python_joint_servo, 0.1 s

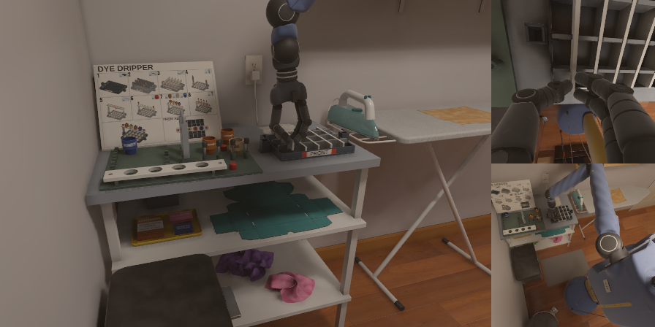R joints 64 113 -111 99 -51 1 -99, 124 -898 71, -13 1 -99, -99 9 13, 1, tips 0 -12 176, 15 11 178, -15 11 178. Torso joints 922. Base. Camera 619 -34 402, -34 -86 -39, -93 37 0
arm.servo_j([1.118, 1.970, -1.940, 1.735, -0.888, 0.022, -1.727])
arm.gripper.move(0.001)
arm.move_thumb(0.000, -0.012, 0.176)
arm.move_index(0.015, 0.011, 0.178)
arm.move_middle(-0.015, 0.011, 0.178)
torso.move(0.922)
base.move(0.000, 0.000, 0.000)

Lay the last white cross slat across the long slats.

arm.servo_j([1.117, 1.962, -1.951, 1.729, -0.876, 0.021, -1.725])
arm.gripper.move(0.000)
arm.move_thumb(0.000, 0.004, 0.169)
arm.move_index(0.015, 0.000, 0.173)
arm.move_middle(-0.015, 0.000, 0.173)
